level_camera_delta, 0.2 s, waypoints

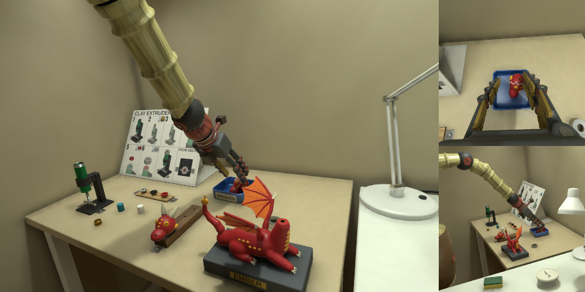R 14 296 720, 36 80 49, 83 -3 -55, 57. Camera 371, -3 27 96, 99 11 0

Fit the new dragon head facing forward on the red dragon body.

R483471478500499500505
